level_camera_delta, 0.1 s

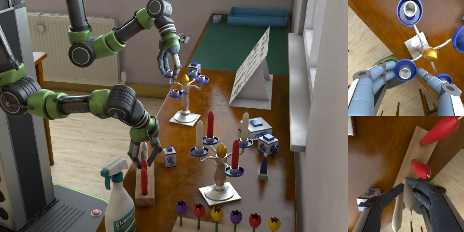R -89 784 1177, -1 100 0, -87 -1 -50, 4, tips 0 -10 144, 12 11 146, -12 11 146. L -17 664 1601, 0 100 2, 53 2 -85, 43, tips 0 30 145, 12 -29 146, -12 -30 146. Base. Camera 1578, 0 47 88, 100 0 0

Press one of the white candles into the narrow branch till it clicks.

R500470500500500500496t500514494i500488495m500489496 L500500500500500500502t500502500i500498500m500498500 B500500500
